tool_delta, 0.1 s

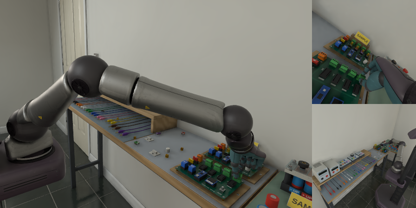R 271 331 511, 3 100 9, 77 -8 63, 0, tips 15 36 124, 16 57 126, 7 45 63, -10 43 56, -22 42 51. Base. Camera 375, 1 24 97, 100 -6 0

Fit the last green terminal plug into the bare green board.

R500498510501500500499t505529487i505469484m500500500r500500500l501499501 B500500500
